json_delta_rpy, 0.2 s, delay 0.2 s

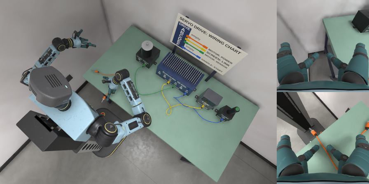R 293 30 63, -44 36 -82, 63 78 0, 112, tips 19 -86 120, 19 86 120, -19 18 131, -19 -18 131. L 474 368 144, 83 -17 -53, -20 -98 0, 112, tips 19 86 120, 19 -86 120, -19 -18 131, -19 18 131. Base. Camera 128 -391 1187, 24 20 -95, 63 -78 0

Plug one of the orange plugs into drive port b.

{"right": {"position": {"x": -16.0, "y": 0.0, "z": -4.2}, "rotation": {"roll": -0.4, "pitch": -1.3, "yaw": 11.0}}}
